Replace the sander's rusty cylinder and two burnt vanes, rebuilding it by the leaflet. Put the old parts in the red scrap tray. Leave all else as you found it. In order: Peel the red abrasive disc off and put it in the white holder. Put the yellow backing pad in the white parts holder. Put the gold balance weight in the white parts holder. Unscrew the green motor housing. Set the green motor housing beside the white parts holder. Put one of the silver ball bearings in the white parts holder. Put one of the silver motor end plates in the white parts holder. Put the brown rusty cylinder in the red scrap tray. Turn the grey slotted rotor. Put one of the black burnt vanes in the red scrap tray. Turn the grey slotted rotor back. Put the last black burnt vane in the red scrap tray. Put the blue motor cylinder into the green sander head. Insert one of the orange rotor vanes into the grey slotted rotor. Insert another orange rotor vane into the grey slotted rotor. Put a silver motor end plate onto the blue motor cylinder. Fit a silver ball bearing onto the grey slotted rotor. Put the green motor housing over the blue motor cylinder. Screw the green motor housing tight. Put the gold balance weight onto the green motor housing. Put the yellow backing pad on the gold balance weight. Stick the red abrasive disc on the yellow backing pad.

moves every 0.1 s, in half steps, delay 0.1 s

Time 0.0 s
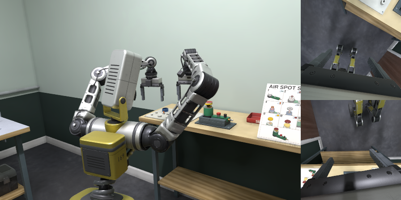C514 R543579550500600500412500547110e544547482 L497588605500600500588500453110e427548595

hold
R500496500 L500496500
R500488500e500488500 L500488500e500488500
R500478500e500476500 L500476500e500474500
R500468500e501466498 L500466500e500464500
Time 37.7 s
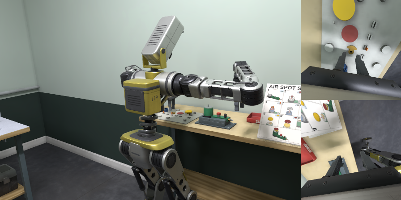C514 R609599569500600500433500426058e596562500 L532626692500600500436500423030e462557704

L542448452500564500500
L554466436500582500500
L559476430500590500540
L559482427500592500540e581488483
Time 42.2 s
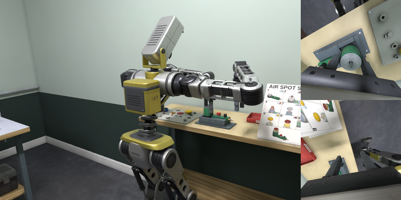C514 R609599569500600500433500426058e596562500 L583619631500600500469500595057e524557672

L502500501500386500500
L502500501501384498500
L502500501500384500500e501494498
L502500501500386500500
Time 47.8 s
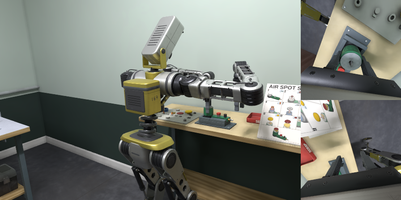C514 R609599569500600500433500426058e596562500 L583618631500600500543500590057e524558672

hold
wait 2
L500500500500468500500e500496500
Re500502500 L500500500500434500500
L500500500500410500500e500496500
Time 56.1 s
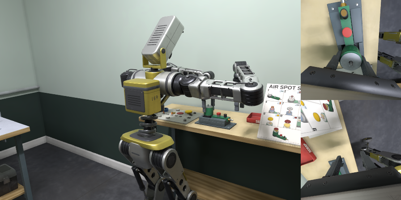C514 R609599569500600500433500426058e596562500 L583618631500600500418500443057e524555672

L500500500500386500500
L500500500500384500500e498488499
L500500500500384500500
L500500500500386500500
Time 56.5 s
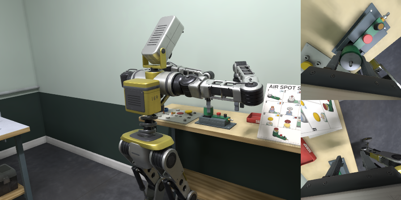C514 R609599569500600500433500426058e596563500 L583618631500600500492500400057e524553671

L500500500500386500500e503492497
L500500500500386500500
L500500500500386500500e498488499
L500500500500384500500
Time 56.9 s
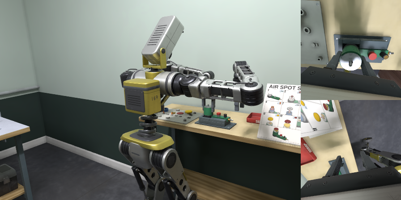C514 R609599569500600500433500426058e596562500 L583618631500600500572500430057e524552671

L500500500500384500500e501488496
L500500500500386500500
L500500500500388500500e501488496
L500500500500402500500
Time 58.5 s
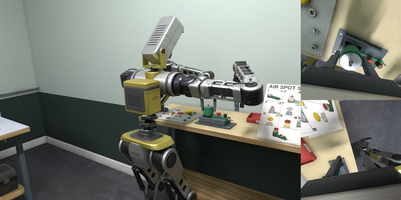C514 R609599569500600500433500426058e596562500 L583618631500600500581500442066e524551671

L499500502500614500500e503506500
L500500503500614500500
L500500500500614500500
L500500500500614500500e500504500
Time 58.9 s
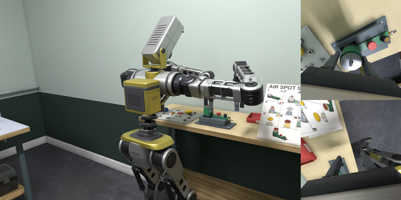C514 R609599569500600500433500426058e596562500 L583617631500600500507500400066e524553672

L500500500500614500500
L500500500501616498500
L500500500501616498500e499504502
L500500500500614500500
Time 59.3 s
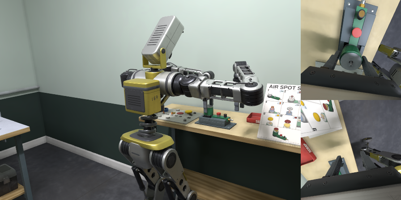C514 R609599569500600500433500426058e596562500 L583618631500600500427500432066e524555672

L501500498500614500500
L500500500500614500500e500500500
L500500500500614500500
L500500500500614500500
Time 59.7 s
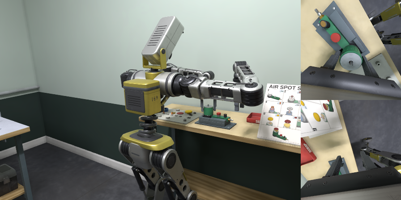C514 R609599569500600500433500426058e596563500 L583618631500600500401500512066e524556672

L500502500500614500500
L502500501501614498500e499502502
L500500500501614498500
L500500500500616500500
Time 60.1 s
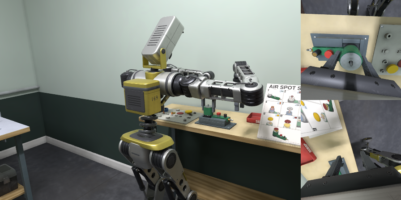C514 R609599569500600500433500426058e596562500 L583618631500600500446500584066e524557672

L500500500500612500500e500498500
L500500500500598500500
L500500500500578500482
L500500500500544500500
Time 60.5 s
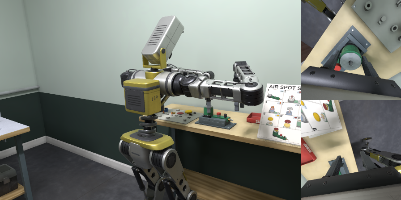C514 R609599569500600500433500426058e596562500 L583618631500600500526500597066e524557672

hold
hold
hold
hold
L500500500500468500500
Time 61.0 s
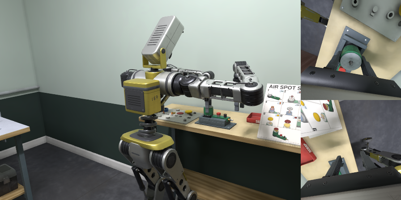C514 R609599569500600500433500426058e596562500 L583618631500600500544500590057e524558672

L500500500500434500500
L500500500500408500500e501494498
L500500500500394500500
L500500500500388500500
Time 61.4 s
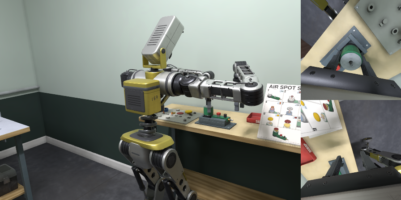C514 R609599569500600500433500426058e596562500 L583618631500600500502500600057e524558672

L500500500500386500500e501496498
L500500500500384500500
L500500500500384500500e501494498
L500500500500386500500
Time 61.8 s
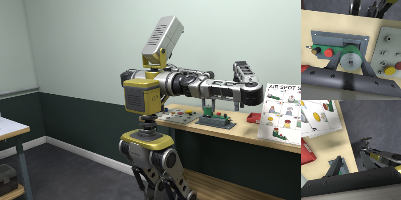C514 R609599569500600500433500426058e596562500 L583618631500600500424500565057e524557672

L500500500500386500500e501494498
L500500500500386500500
L500500500500386500500e497490500
L500500500500384500500
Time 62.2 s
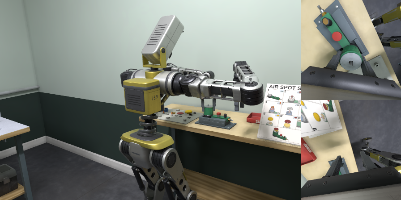C514 R609599569500600500433500426058e596562500 L583617631500600500401500484057e524556672

L500500500500384500500
L500500500500386500500e501492498
L500500500500386500500
L500500500500386500500
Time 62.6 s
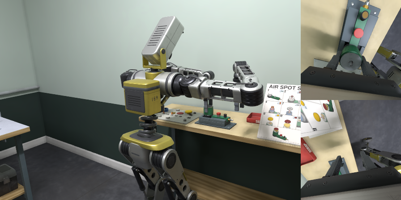C514 R609599569500600500433500426058e596562500 L583617631500600500450500413057e524554672

L502500501500384500500e498488499
L502500501500384500500
L502500501500386500500
L502500501500386500500e498488499
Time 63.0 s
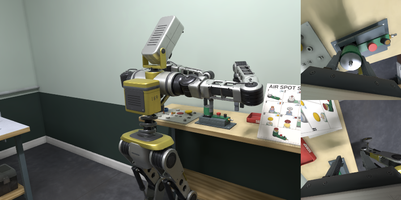C514 R609599569500600500433500426058e596562500 L583617631500600500535500406057e524552671

L502500501500386500500
L500500500500386500500
L500500500500384500500
L500500500500384500500e501486496
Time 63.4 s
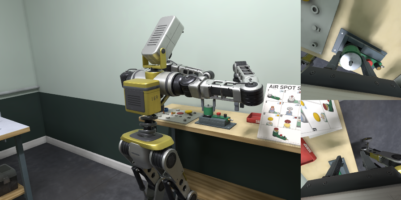C514 R609599569500600500433500426058e596562500 L583617631500600500594500467057e524550671

L500500500500388500500
L500500500500402500500
L500500500500424500510e501488496
L500500500500456500509
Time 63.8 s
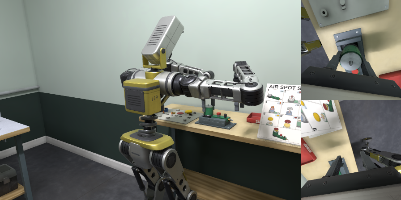C514 R609599569500600500433500426058e596562500 L583617631500600500588500548057e524548670

hold
hold
L499500502500506500500
L499500502500530500500
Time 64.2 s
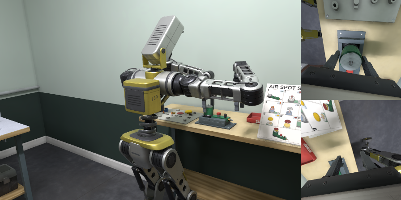C514 R609599569500600500433500426058e596562500 L583617631500600500577500564066e524547670

L500500500500560500500
L500500500500584500500
L500500500500600500500e502510501
L500500500500608500500
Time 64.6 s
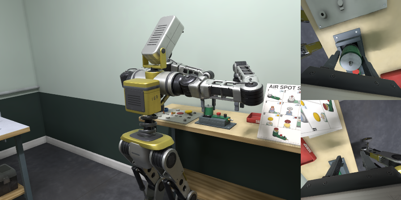C514 R609599569500600500433500426058e596562500 L583617631500600500596500527066e524549671

L501500498500608500500
L500500500500608500500e499504502
L500500500500608500500
L500500500500608500500
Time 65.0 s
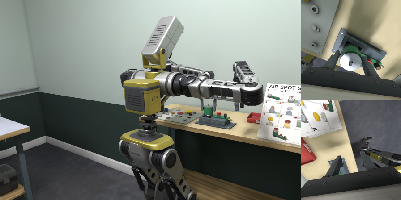C514 R609599569500600500433500426058e596563500 L583617631500600500585500448066e524551671

L500500500500608500500
L500500500500608500500e499502502
L500500500500608500500
L500500500501608498500
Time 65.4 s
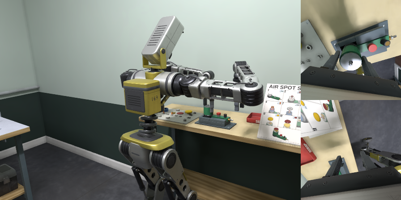C514 R609599569500600500433500426058e596562500 L583617631500600499519499402066e524553672

L502502501501608498500
L500500500500608500500e500502500
L500500500502604501500
L500500500500592500500
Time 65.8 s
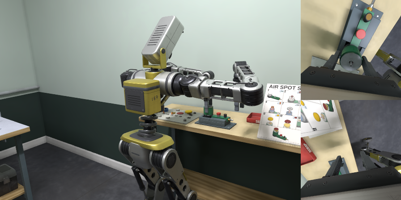C514 R609599569500600500433500426058e596562500 L583617631500600500440500420066e524554672

L500500500500572500482
L500500500500540500500
L500500500500514500500
hold
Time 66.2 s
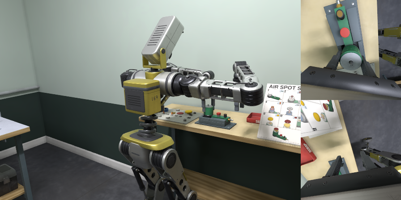C514 R609599569500600500433500426058e596562500 L583617631500600500408500462057e524556672

hold
hold
L500500500500470500500
L500500500500438500500e503492497
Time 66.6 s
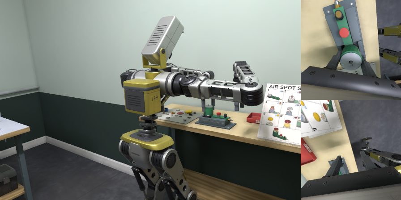C514 R609599569500600500433500426058e596562500 L583617631500600500408500460057e524556672

L500500500500418500500
L500500500500404500500
L502500501500398500500e503494497
L502500501500396500500
